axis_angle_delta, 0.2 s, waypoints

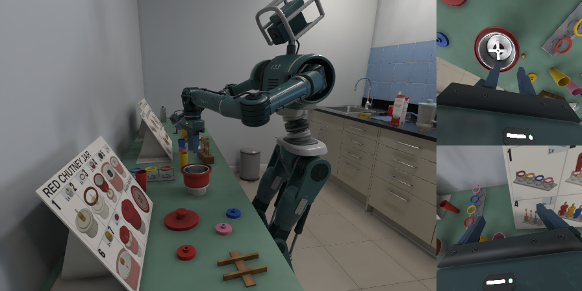R 535 -239 204, 81 13 -57, 14 -99 -1, 110. L 477 127 173, 0 0 -100, 35 -94 0, 36. Base. Camera 557 1110 463, -18 -95 -27, -98 18 0

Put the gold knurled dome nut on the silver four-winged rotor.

right position: 0.0 0.0 0.0
left position: 0.2 -0.9 0.5; rotation: 0.00 0.00 1.00 9.0
base: 0.0 0.0 0.0
